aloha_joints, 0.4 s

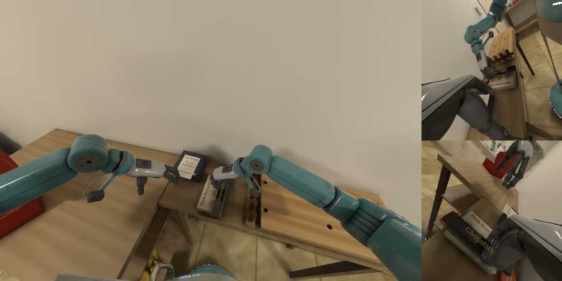R joints 49 26 -63 101 61 -64 -17, 410 -16 55, 0 -2 -100, 22 98 -2, 23, tips 15 27 124, 21 65 125, 4 65 125. L joints 31 65 -37 132 75 -63 -11, 347 198 146, 0 0 -100, -44 90 0, 96, tips 15 12 123, 22 -106 124, 4 -107 126. Torso joints 382. Base. Camera 126 7 583, 72 6 -69, 8 -100 0
[0.546, 1.130, -0.639, 2.312, 1.316, -1.108, -0.194, 1.00, 0.015, 0.012, 0.123, 0.022, -0.106, 0.124, 0.004, -0.107, 0.126, 0.848, 0.461, -1.108, 1.760, 1.066, -1.118, -0.305, 0.24, 0.015, 0.027, 0.124, 0.021, 0.065, 0.125, 0.004, 0.065, 0.125, 0.382, 0.000, 0.000, 0.000]

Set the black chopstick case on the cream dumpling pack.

[0.758, 0.806, -0.790, 2.151, 1.332, -1.308, -0.359, 1.00, 0.015, 0.012, 0.123, 0.022, -0.106, 0.124, 0.005, -0.107, 0.126, 0.831, 0.455, -1.115, 1.728, 1.057, -1.091, -0.327, 0.10, 0.015, 0.028, 0.123, 0.021, 0.064, 0.124, 0.004, 0.065, 0.124, 0.382, 0.000, 0.000, 0.000]
